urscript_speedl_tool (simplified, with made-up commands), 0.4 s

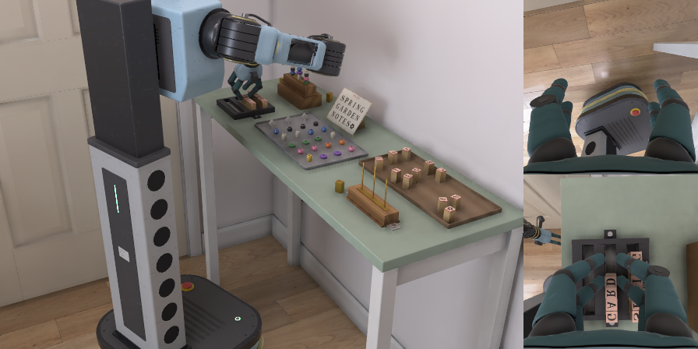R -70 753 1981, -21 88 42, 90 1 43, 14, tips 19 -15 131, 19 15 131, -19 15 131, -19 -15 131. L -452 1162 1970, 0 100 0, 96 0 30, 112, tips 19 66 131, 19 -66 131, -19 -66 131, -19 66 131. Base. Camera 1626, -1 47 88, 100 1 0

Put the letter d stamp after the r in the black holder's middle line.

right: speedl(in_tool([-0.003, 0.001, 0.005, 0.00, 0.00, 0.00]), a=5)
right: rq_move(218)
right: set_thumb([0.000, -0.005, -0.001])
right: set_index([0.000, 0.004, 0.000])
right: set_middle([0.000, 0.004, 0.000])
right: set_ring([0.000, -0.004, 0.002])
left: speedl(in_tool([0.000, 0.000, 0.000, 0.00, 0.00, 0.00]), a=5)
left: rq_move(0)
left: set_thumb([0.000, 0.000, 0.000])
left: set_index([0.000, 0.000, 0.000])
left: set_middle([0.000, 0.000, 0.000])
left: set_ring([0.000, 0.000, 0.000])
set_base([0.000, 0.000, 0.000])
